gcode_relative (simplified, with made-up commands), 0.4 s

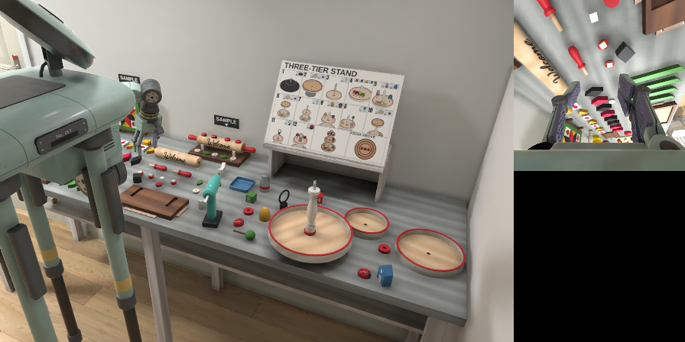R 602 153 123, 8 29 -95, -94 34 2, 63. Base. Camera -504 -819 816, 79 36 -49, 42 -91 1

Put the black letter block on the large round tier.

G91 G1 X-30.0 Y1.2 Z-17.5 A-6.3 B4.0 C-13.3 S46.8
